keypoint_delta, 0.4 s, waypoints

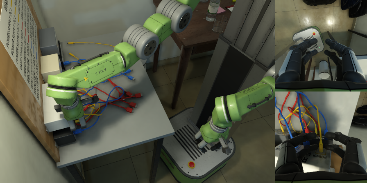R -225 710 445, -7 97 22, 30 23 -93, 19, tips 18 -18 131, 18 17 131, -18 17 130, -18 -16 130. L 273 791 370, 0 100 0, -98 0 -20, 20, tips 18 18 147, 18 -18 147, -18 -18 147, -18 18 147. Base. Camera 841, 0 78 63, 100 0 0

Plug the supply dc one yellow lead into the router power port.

R503495501501500496498498504t500500500i500500500m500500500r500497501 L501500501495499498503500500t500499500i500499501m500500500r500501500 B500500500
